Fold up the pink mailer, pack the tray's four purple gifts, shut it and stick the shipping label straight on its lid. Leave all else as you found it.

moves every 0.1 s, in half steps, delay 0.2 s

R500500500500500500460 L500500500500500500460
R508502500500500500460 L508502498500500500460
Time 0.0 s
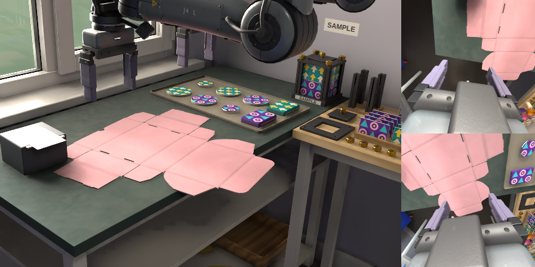C524 R501590560500600500565500576094e589537538 L457589491500600500565500576094e531541439

R522504497500498500460 L522504495500498500460
R548510494498496500500 L548512492502496498500
R576516494496494502460 L574518488504496498460
R602522493496494502460 L601524483504494498460
R622526490496492502467 L619528478504492496469
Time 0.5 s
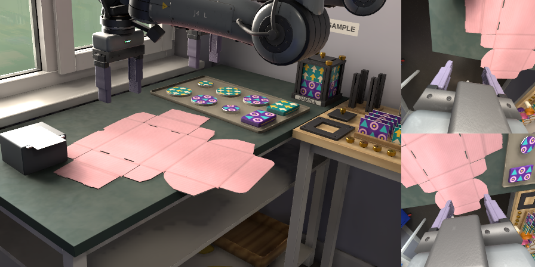C524 R511592560499600499563502578059e599539534 L467591489501600502563498578058e539541434

R630526488496490504500 L627528476504490496500
R632526488496490504500 L631528476504490498500
R632528490496492502500 L631530476504490498500
R630528490496492502500 L629530476506492496500
R620524490496492502500 L617526480506492496500
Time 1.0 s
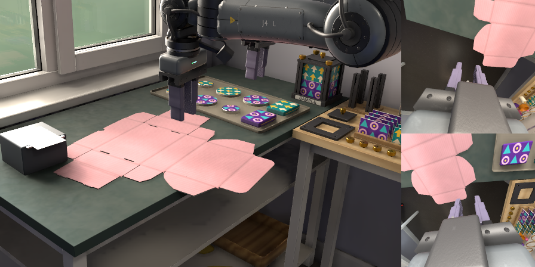C524 R547599557496600494556507583026e628539516 L503599483503600505556494583027e562533414

R604522491496492502500 L601522483504492496500
R576516494498494502500 L574516488502494498500
R548510496 L548510492
R524504499500498500500 L524506495
R508502500
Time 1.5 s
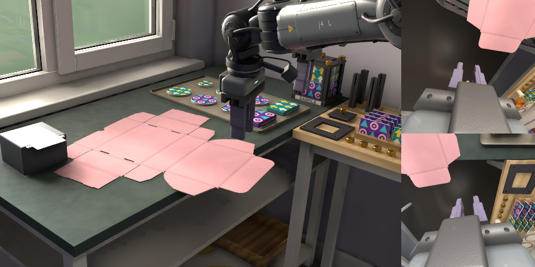C524 R572604555494599491551510586026e637531497 L527604479505600509551490586027e569524400

L502500500
hold
hold
L500500500502500500500 B503501500
B512503500
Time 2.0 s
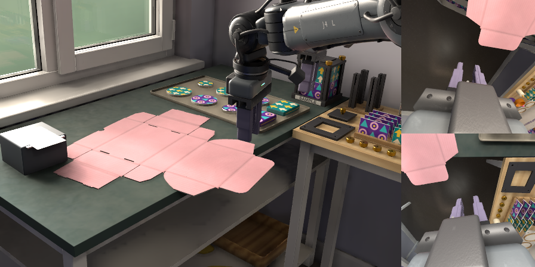C524 R573604555494599491550510586026e637530496 L528604478505600509551490586027e569524399

B524506500
B536510500
B546512500
B553514500
L498500502 B558515500
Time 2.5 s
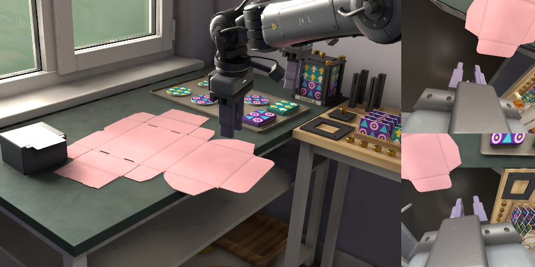C524 R559604561494599491550511586026e623530503 L515604485505599509551489586027e556523406

B560516500
B560516500
B558516500
B553514500
B546512500
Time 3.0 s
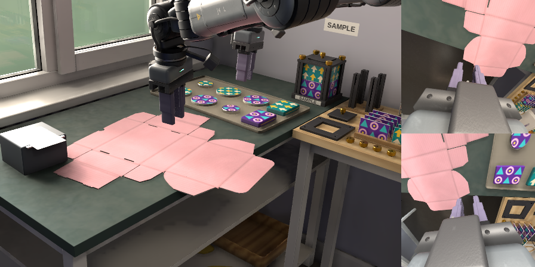C524 R528604576494599491550510586026e592530518 L483604500505599509551489586027e526523421

B537510500
B526508500
B515504500
hold
hold
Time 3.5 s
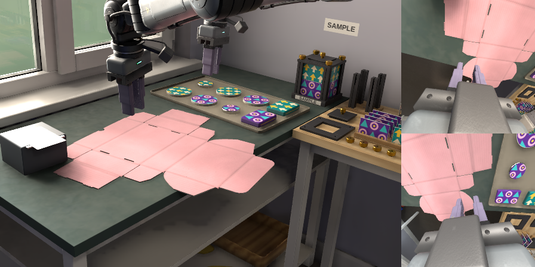C524 R510604585494599491550511586026e574530526 L466604508505599509551489586027e508523430

hold
hold
hold
hold
hold
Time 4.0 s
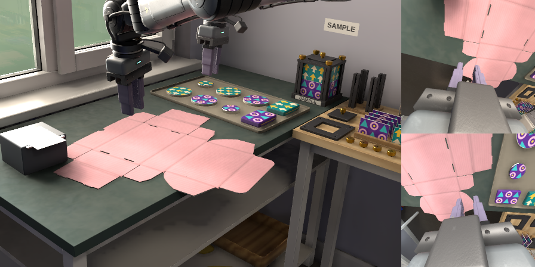C524 R511604585494599491550510586026e575530526 L467604508505599509551489586027e508523429

R500508500e500508500 L500508500e500508500
R500522500e500522500 L500522500e500522500
R500536500e500536500 L500536500e500536502
R500548500e500542502 L500548500e502542504
R500550500e502542504 L500550500e504542506
R500542500e500540502 L500542500e502540502
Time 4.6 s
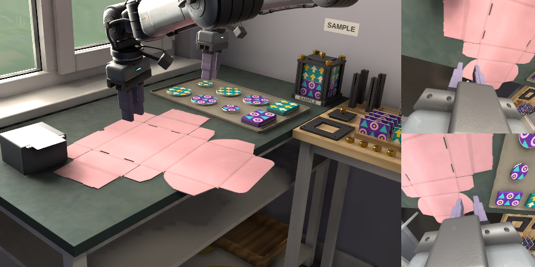C524 R511611585494599491550511586026e575537526 L466611508505599509551489586027e509530430

R500538500e500540500 L500540500e500540500
R500536500e500540498 L500536500e498540496
R500526500e498536494 L500524500e494538492
Le494520494
hold
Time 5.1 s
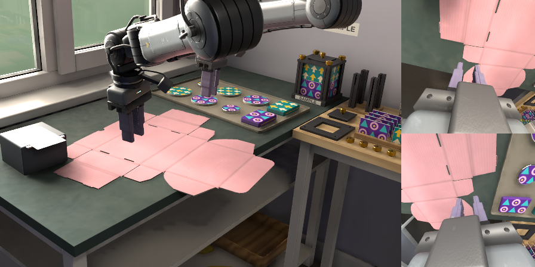C524 R511622585494599491550510586026e575548526 L467622508505599509551489586027e509541430

hold
hold
hold
R500510500 L500512500
R500524502 L500524500
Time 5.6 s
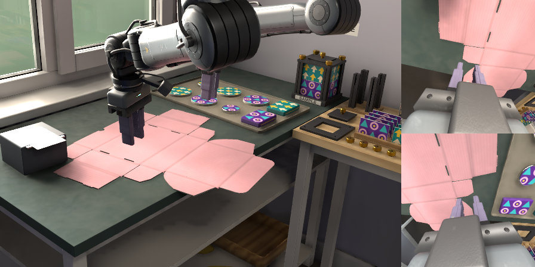C524 R511623585494599491550510586026e575549526 L466623508505599509551489586027e508542429

R500544502 L500544502
R500562502 L500562500
R502572502 L500574502
R502574500 L500574500
R500562500 L500560500
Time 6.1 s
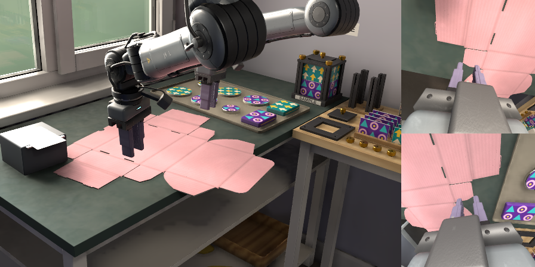C524 R511634585495599491550510586026e576551531 L466634508505599509550489586027e512544437

R500544500 L500544500
R498528500 L500530500
R500518498 L500518500
R500508500
L500506498
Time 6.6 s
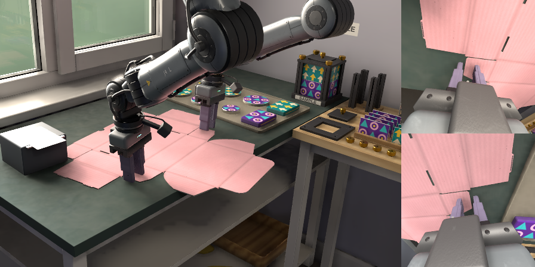C524 R511647585494599491550510586026e575553536 L467647509505599509551489586026e511546442

hold
hold
Le492502494
Le481504485
Le475506481
L500506498500500500500e477504485
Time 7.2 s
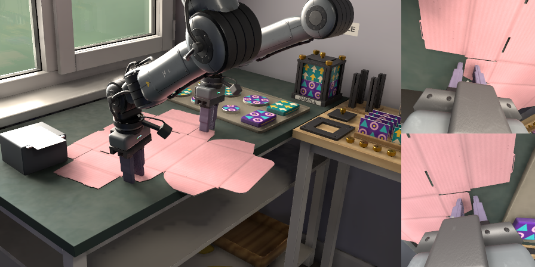C524 R511648585495599491550510586025e575553537 L467647509505599509550490586026e509547440

Re513502522 Le488502492
Re523504537
R500504500e523504541
Re521502543
R500504498e519502541 L500506500
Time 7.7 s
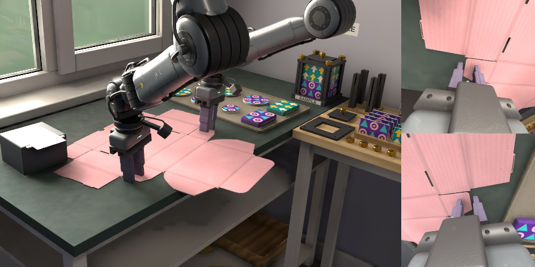C524 R511648585495599491550510586026e579553543 L466647509505599509550490586026e505547438

R496504492e511502526 L504506506
R492504486 L506504512
R489504482 L508504514
R491504484 L508504514
R494502486 L508504512
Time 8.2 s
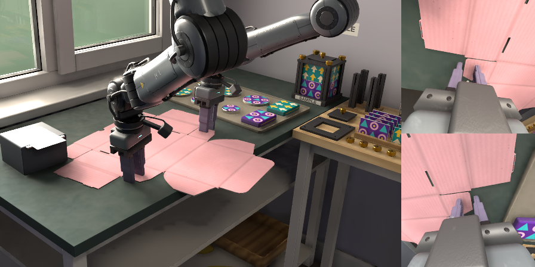C524 R511648584495600492550509586027e583553549 L467648510505600508550491586028e504548438

hold
R496496490 L508498512
R496490490 L508490512
R494482490 L508482512
R492478486 L508476514
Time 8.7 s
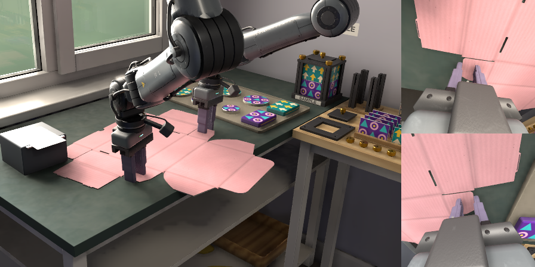C524 R510647583495600492550509586028e583553549 L467647510504600507550492586029e504548437

R489474482 L511470518
R487470478 L513466522
R485468472 L517466527
R481468467 L519466531
R479470463 L523468537506500498506
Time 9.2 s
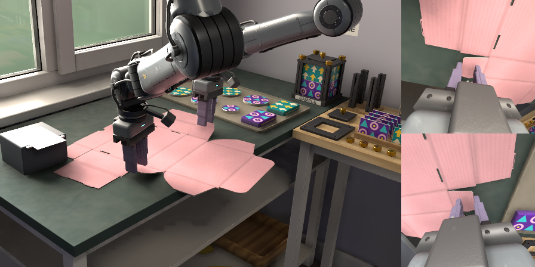C524 R509640581496600493551509586028e584552545 L468640512504600507550492586030e502547434

R477476459 L525472543
R475484455 L530480547
R472490453 L530488549504502498500
R472498453 L530498547
R475506455494500502500 L527508545506502498500
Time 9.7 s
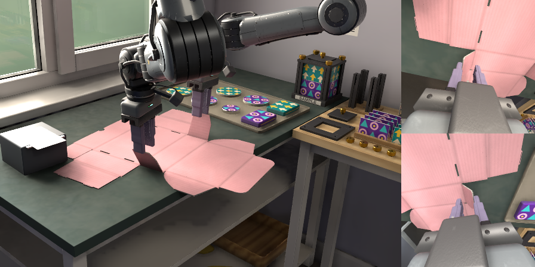C524 R504631573496600493551509586027e586551544 L473631520504600507549491586027e494550435

R477514457490500506500 L525516541510502494500
R477522461484498511500 L521522537516502491500
R481528467480498511500 L517528529518500489500
R483534473480500511500 L513532522518500489500
R487532476482500511500 L517526525520500489500
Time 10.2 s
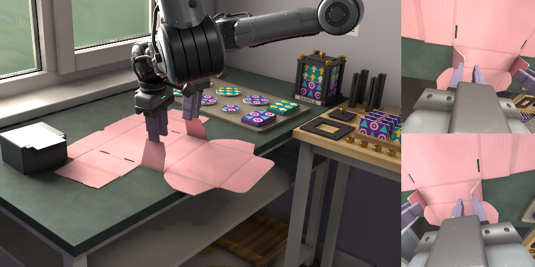C524 R497631562491598484549518585025e580551536 L480632532509598516550482585026e505550444

R489528480482500511500 L515526520518500489500e539484533
R491528484482500511500e458502487 L508528514518500489500e515494522
R492528488484500511500e468510509 L504530508518500491500e501502516
R498526498488500508500e476510515 L504526506514500492500e494506510
R500518500490500506500e482508513 L502514500510500494500e494504506
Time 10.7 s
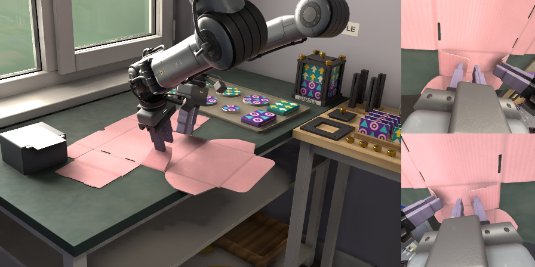C524 R494640556481593468547538580026e568552530 L483640537519593532547463580026e514547451

R504502504e494506510 L496496492504500498500e500500496
R506488510500500498500e504502506 L489478482498500502500
R511476518504500496500e506498498 L481458467492500504500
R515464526506500496500e506498498 L472446453486500506500
R521458533510500496500e508500500 L464446439478500513500
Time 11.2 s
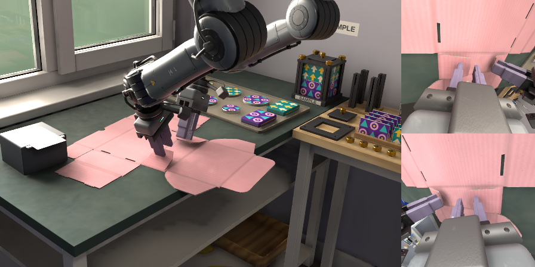C524 R495641557479590463545543578026e566553531 L482639535521591536546458578026e515546449

R523458541514500494500e504498496 L464452425475504517500
R525460543518500489500e512496498 L471470401478510515500
R523466543522500485518e543498519 L476488385482516511500
R517480531529500481500e590498565 L485496392486518508500
R507490516533500481500e610496615 L487498410490516508500
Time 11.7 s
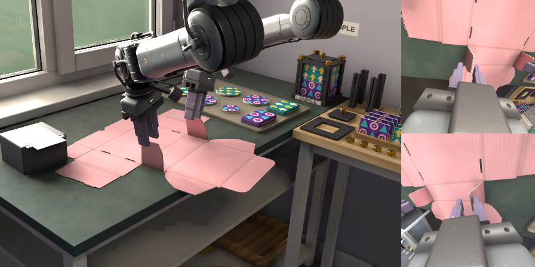C524 R501630568485596475548529583026e571552532 L473627513511598517554480582026e509540428

R504496502528500485500e580496621 L488500432492512506500
R504500500520500489500 L491500454494508502500
R502502500512500494500 L495500476
L500500492498502502500
L500500498
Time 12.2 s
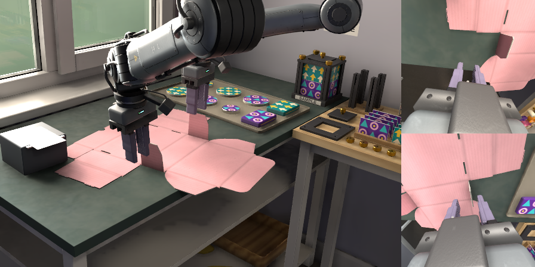C524 R503628571499600499550501586044e589552559 L470627493507599508564489576026e509534418

L498500498500500500500
hold
hold
R500514500
R500528502
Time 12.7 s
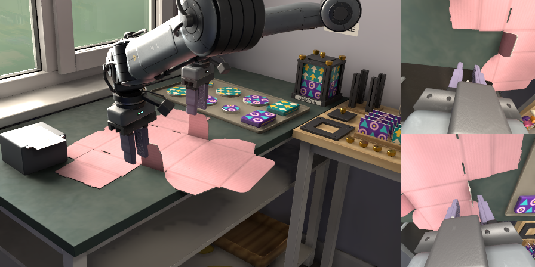C524 R503628571500600500550500586044e588552559 L470627493507599508565490576026e508534417

R502542504
R502548502
R502544502
R500532502
R500518500
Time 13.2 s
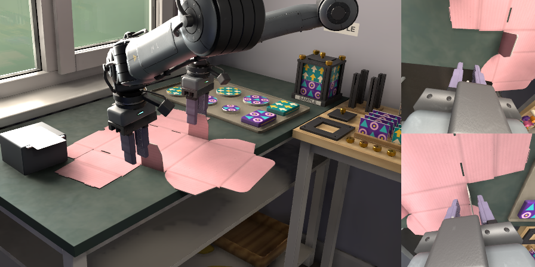C524 R503637571500600500550500586044e587552566 L470627492507599508565490576026e508534417

hold
hold
R500500500500500500491
hold
hold
R500498500500500500491
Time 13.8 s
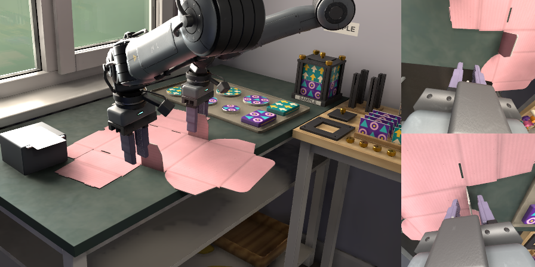C524 R503641571500600500550500586044e586552567 L470627492507599508565490576026e508534417

R500498500500500500491
R500500500500500500491
R500502500500500500492
R500500500500500500492
R500500500500500500492
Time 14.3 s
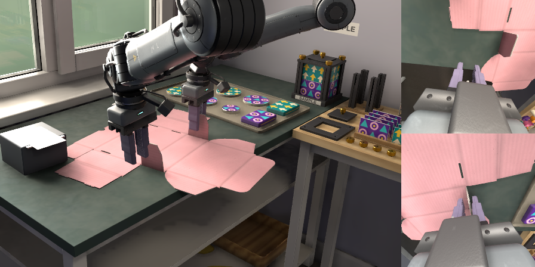C524 R503641571500600500550500586018e586552567 L470627492507599508565490576026e508534417

R500500500500500500494
hold
R500500500500500500497
hold
hold
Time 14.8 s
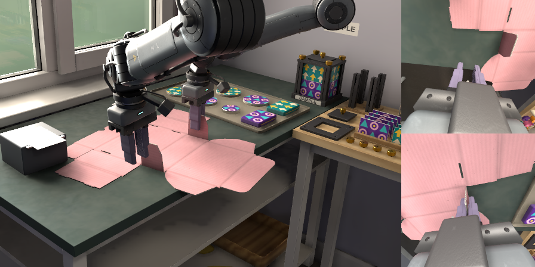C524 R503641571500600500550500586007e586552567 L470627492507599508565490576026e508534417

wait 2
R506500496
R512500490
R516500485
R519500483
R521500481500498500500
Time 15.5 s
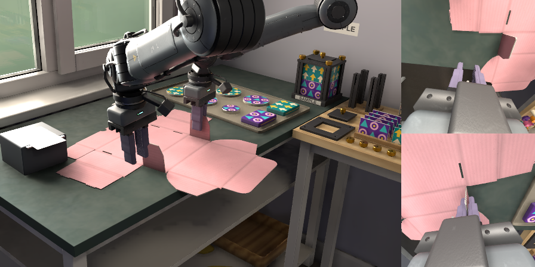C524 R506641570500600500550500586007e588552568 L470627492507599508565490576026e508534417

R523500481500494500500
R519500481500488500500
R515500479500482500500
R505500476500474500500
R499500474500470500500
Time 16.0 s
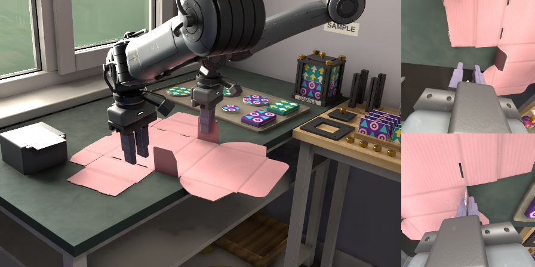C524 R511641564500600500543500590007e593549572 L470627492507599508565490576026e508534417

R491500472500466500500
R485500470498462500500
R479500469498458500500
R475500467500456500500
R469500469500454500500
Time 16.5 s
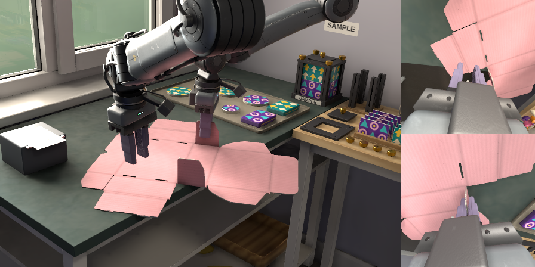C524 R508641556500600500510500600007e588550578 L470627492507599508565490576026e508534417

R465500469500452500500
R461500467500450500500
R457500469500448500500
R455500469500448500500
R453500471500446500500
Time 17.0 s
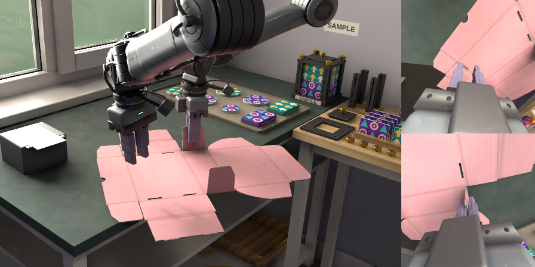C524 R498641548500600500463500593007e574554581 L470627492507599508565490576026e508534417

R451500474500446500500
R447500476500446500500
R445500478500446500500
R445500480500446500500
R445500484500446500500
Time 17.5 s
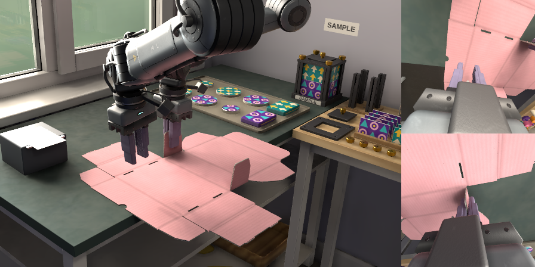C524 R484641540500600500421500561007e556557580 L470627492507599508565490576026e507534417

R444500488500448500500
R444500490500448500500
R446500492500448500500
R448500496500448500500
R448500498500450500500
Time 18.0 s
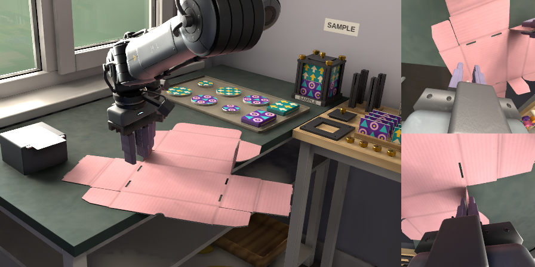C524 R469641537500600500401500513007e536556579 L470627492507599508565490576026e507534417

R450500500500452500500
R452500502500454500500
R454500503500454500500
R456500503500456500500
R460500505500460500500
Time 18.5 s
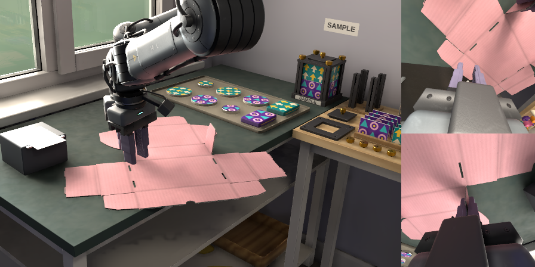C524 R455641537500600500406500466007e518550579 L470627492507599508565490576026e508534417

R462500505500462500500
R464500507500464500500
R468500507500468500500
R474500507500474502500
R478500505500478502500
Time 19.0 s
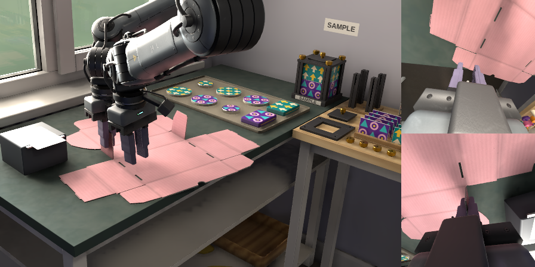C524 R445641538501600500424501435007e505543577 L470627492507599508565490576026e508534417

R482500505500482500500
R486500502500486500500
hold
hold
hold
